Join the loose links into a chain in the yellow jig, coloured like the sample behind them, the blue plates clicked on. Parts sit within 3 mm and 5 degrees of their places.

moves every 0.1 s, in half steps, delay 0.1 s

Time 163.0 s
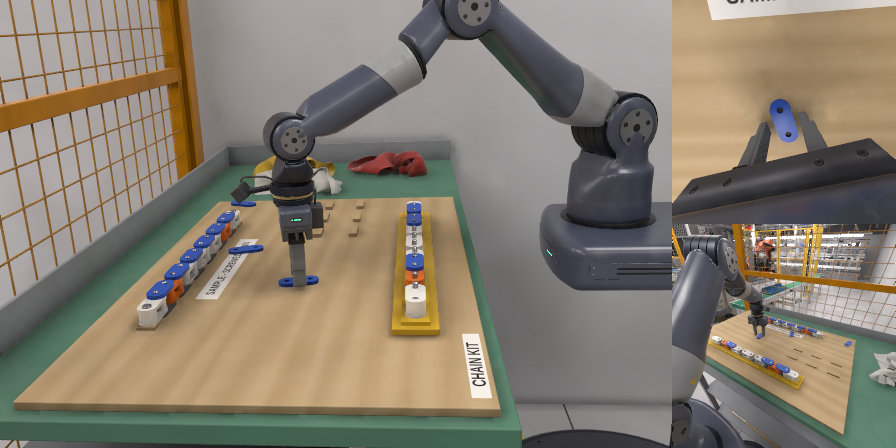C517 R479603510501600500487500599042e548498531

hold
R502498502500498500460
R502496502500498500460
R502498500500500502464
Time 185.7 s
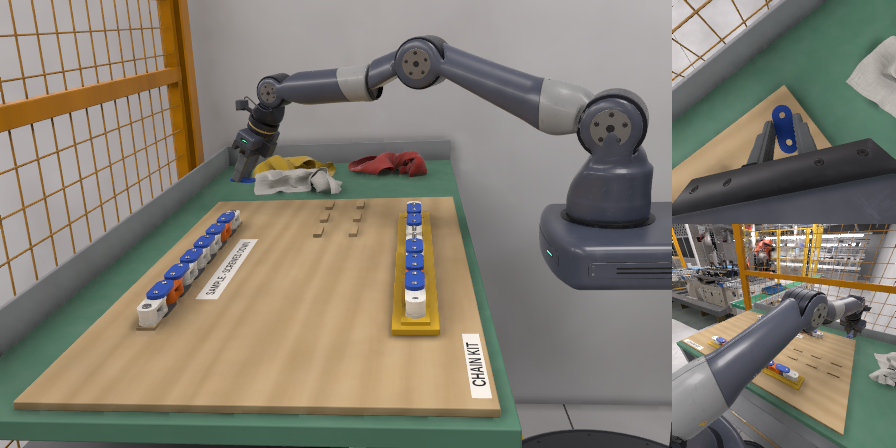C517 R439587637456587524547500588027e541519589

R568488427500526500500
R576498418498528498500
R578500417498528498500
R578500419500530498500
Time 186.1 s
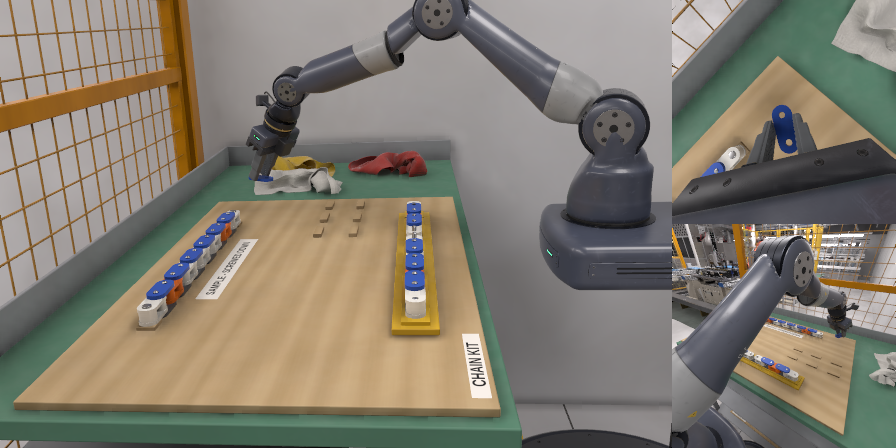C517 R453584621460586531562500578027e549498578

R578500417500530500500
R578502419498530500500
R578500417498530500500
R578500417500530498500
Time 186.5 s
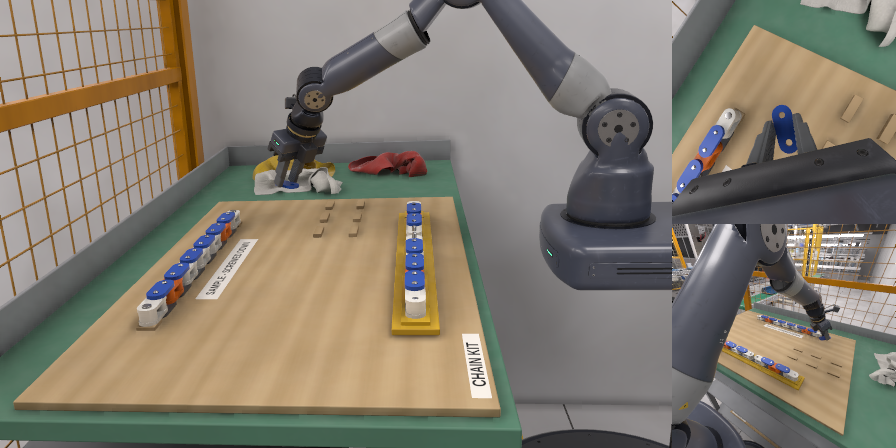C517 R471585601469587539579501561027e559483564

R578500417500530498500
R578502417498530500500
R578500417498530500500
R580500417498530498500
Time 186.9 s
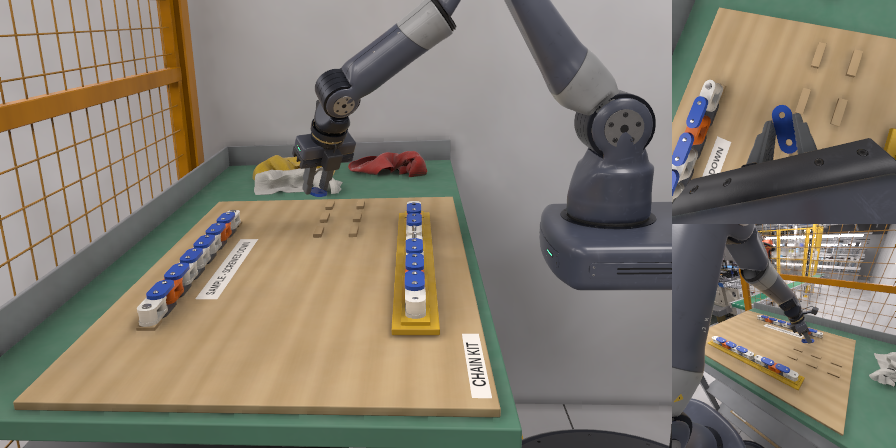C517 R486584585477586545589501545027e564478556

R578500417500530498500
R578502417500530500500
R579502415498528500500
R579500415498530500500
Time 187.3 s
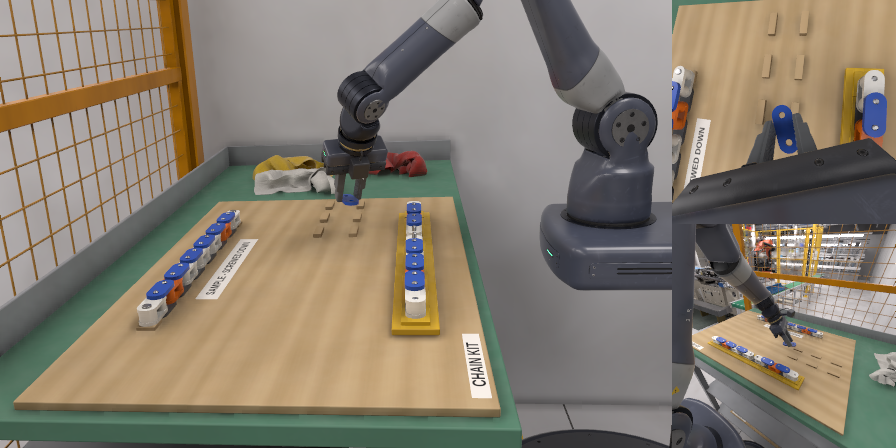C517 R505584565488586549598501522027e572473545

R579500413498530498500
R576502416498528498500
R572504420498528498500
R561508432498524498500
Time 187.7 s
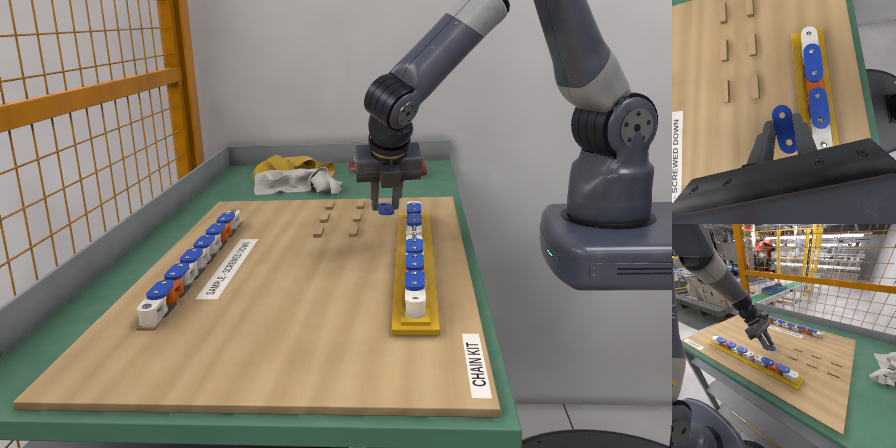C517 R521585546499586550600501501027e577471537

R546512451498518500500
R528512471498512500500
R512506488
hold
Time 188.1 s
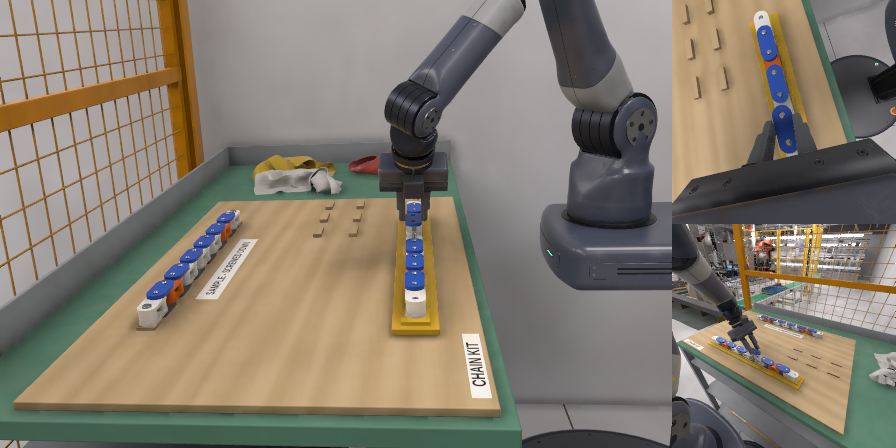C517 R529586538504587550599501490027e577472533

hold
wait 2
R500500502
hold
R502500502
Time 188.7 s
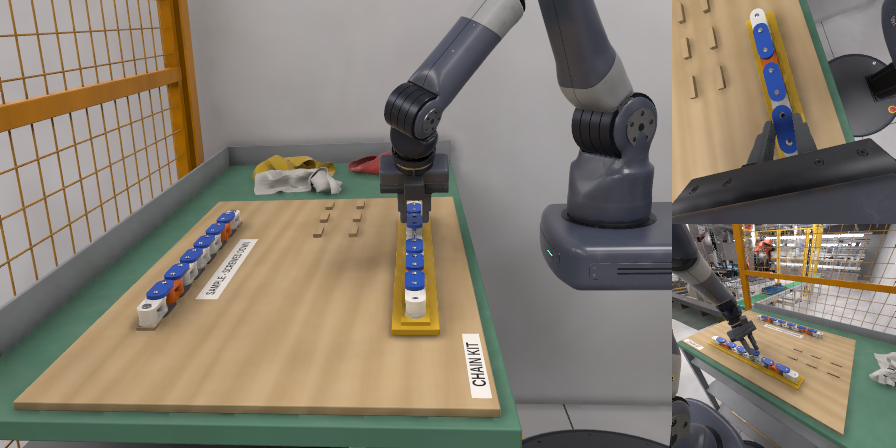C517 R529587537505587550599500489027e577472533

hold
hold
R500510502
R498518502
R500520502
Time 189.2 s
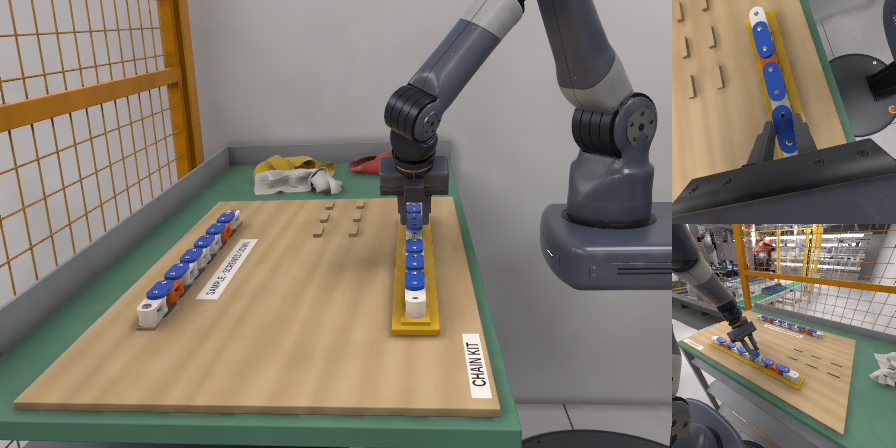C517 R529588537505587550599500489027e577472533

R500516500
R502516500
R502514502
R502510502
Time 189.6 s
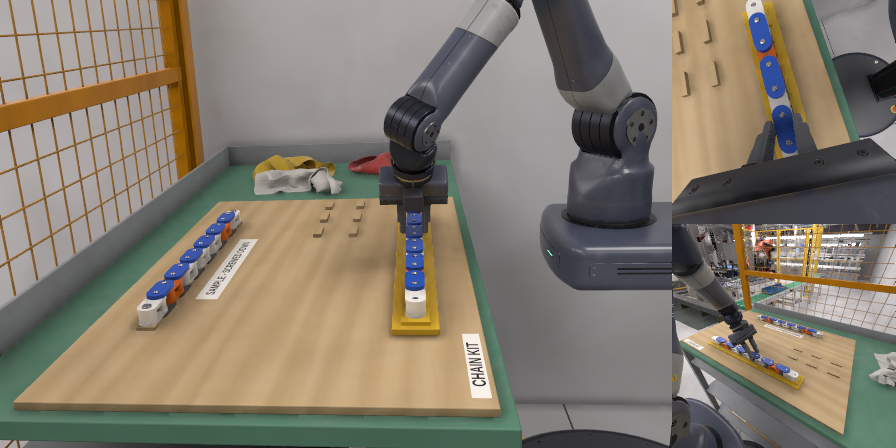C517 R529592537505586550599500489027e574474532

hold
hold
R500506502498500500515
R500502502498500500513
R502498502
